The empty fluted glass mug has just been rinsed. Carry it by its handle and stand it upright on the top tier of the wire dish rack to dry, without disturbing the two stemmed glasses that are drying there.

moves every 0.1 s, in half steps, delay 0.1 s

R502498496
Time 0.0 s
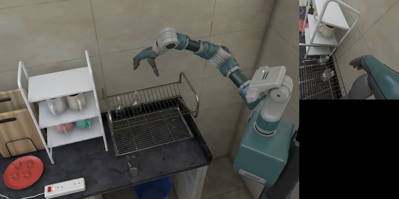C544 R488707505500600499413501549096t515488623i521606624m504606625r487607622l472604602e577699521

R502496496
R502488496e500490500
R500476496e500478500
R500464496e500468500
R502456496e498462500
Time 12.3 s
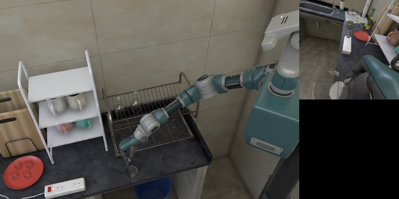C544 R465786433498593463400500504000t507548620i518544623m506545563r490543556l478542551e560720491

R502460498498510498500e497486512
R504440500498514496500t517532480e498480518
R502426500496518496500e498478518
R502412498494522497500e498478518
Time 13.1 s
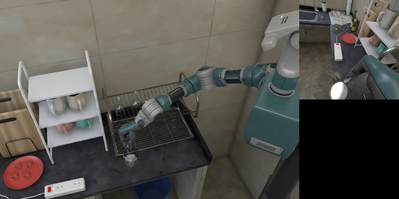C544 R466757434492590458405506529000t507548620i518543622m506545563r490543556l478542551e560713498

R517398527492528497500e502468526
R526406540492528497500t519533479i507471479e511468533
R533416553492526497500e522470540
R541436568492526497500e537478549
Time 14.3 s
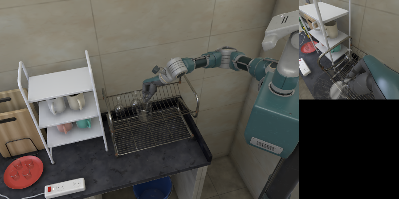C544 R488728479468583454438518577000t508548620i518544623m506545563r490543556l478542551e587703523

R551498590492528503500e583492526
R551502590492528503500e585490524
R551510590492526503500t521534478e582490518
R548522586492524503500e580490513
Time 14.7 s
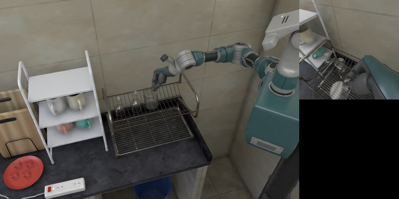C544 R499729499457580458455522586000t508548620i518544623m506545563r490543556l478542551e604702529

R546532580494522503500
R536546561496514502500
R524556540
R512554519
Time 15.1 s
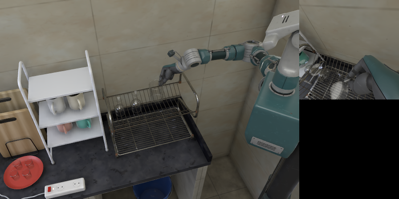C544 R507737514450577460465524591000t508548620i518544623m506545563r490543556l478542551e619700531

R505542506
R502522498
R502506496
hold
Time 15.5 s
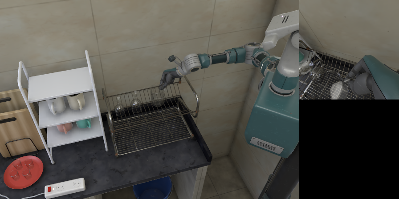C544 R508745516451577460465524591000t508548620i518544623m506545563r490543556l478542551e622703530

hold
R502510498500500502500
R502524498500500504500
R502532498501500506500
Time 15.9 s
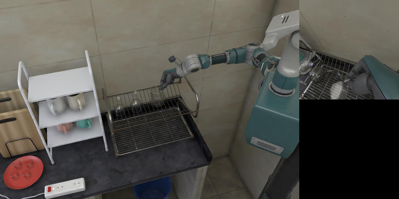C544 R508746517450577461465524591000t508548620i518544623m506545563r490543556l478542551e622703530

R502528498
R502524498
R502520496500500502500
R502516496
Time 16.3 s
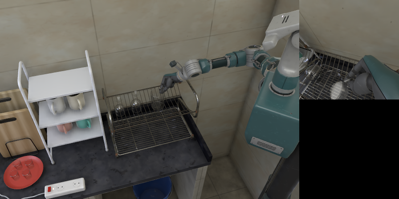C544 R508752517448576461465523591000t508548620i518544623m506545563r490543556l478542551e623706529

R502510498
R502502498
hold
hold
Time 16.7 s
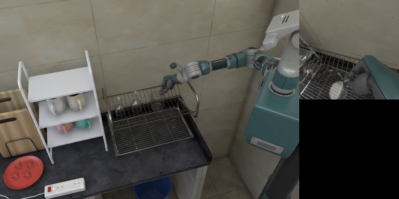C544 R508755517448576461464522591000t508548620i518544623m506545563r490543556l478542551e624707528

hold
R500500498t512518491i503484491
R500502500500498500500t501500500i500499500
R502502502500496500500t500499500i500501500
R504502504t501500500i500502500
R504500502500498500500t502500500i500502500
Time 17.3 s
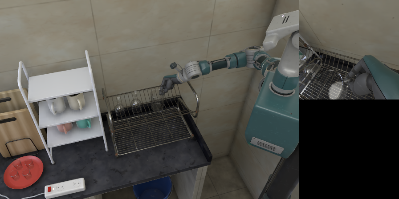C544 R508755517448576460463522590000t506545621i518545623m506545563r490543556l478542551e624707528

R504498500500496500500t502498500i500503500
R504496498t505487502i498515501m500499504r500498504l501498502
R504494498502496500500t508476504i496526502m500498507r500499503l500499503e502490504
R504492498t508475504i497527503m500499508r500498507l501498506e503486506
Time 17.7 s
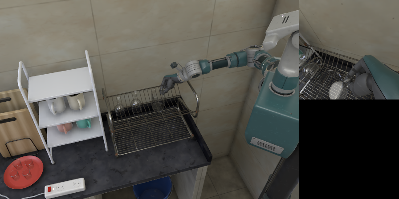C544 R509755518449576459461522589000t507544620i518548622m506544564r490543557l478541551e625706529

R504492498500498500500t505484502i499515502r500499504l500499504
R504492498500498500500t502494501i500505501m500501504r500500504
R502490498500496500500m500500502r500500502l500500502
R502486498500496500500m500500502r500500502
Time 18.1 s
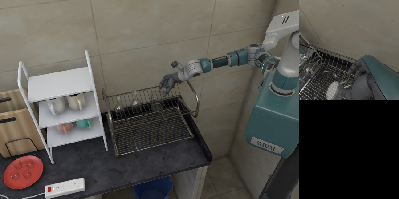C544 R509754518450576458459522589023t515520624i515573625m506543572r490541563l478539557e625704529

R504482500500494500500t500501500r500500502
R506476501m500500501r500500502l500500501
R508472503500496500500r500499501
R512464503500494500500r500499501l501500501
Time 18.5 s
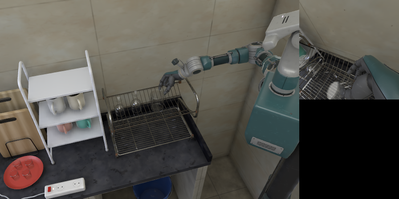C544 R510751518451576457457522587023t515520625i515573626m506543574r490541565l478540558e627702530

R512454501500494500500
R516444497500496500500
R517438490500496500500
R521438486
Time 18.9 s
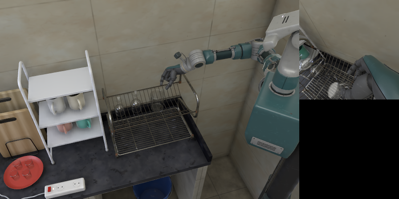C544 R512741519453576455454522586023t515520625i515573626m506543574r490540566l479539559e629697531

R522444480
R522456480
R518470482
R511484489
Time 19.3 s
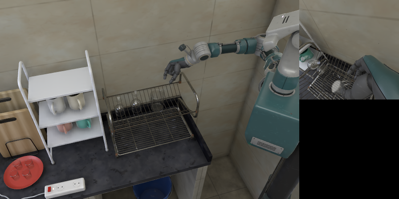C544 R517730517453576454453522585023t515520625i515573626m506543574r490540566l479539559e633692532

hold
R500498496
hold
hold
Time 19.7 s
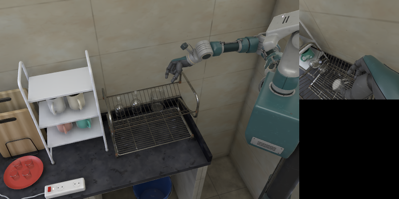C544 R518728516453576454453522585023t515520625i515573626m506543574r490540566l479539559e634691532

hold
hold
hold
hold
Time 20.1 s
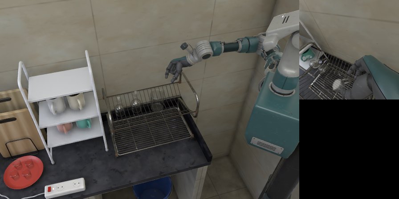C544 R518728516453576454453522585023t515520625i515573626m506543574r490540566l479539559e634691532

hold
hold
hold
hold
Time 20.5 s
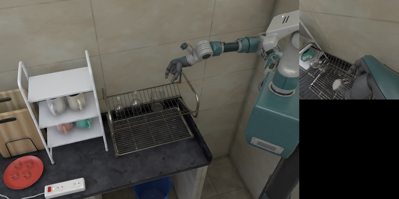C544 R518728516453576454453522585023t515520625i515573626m506543574r490540566l479539559e634691532

done
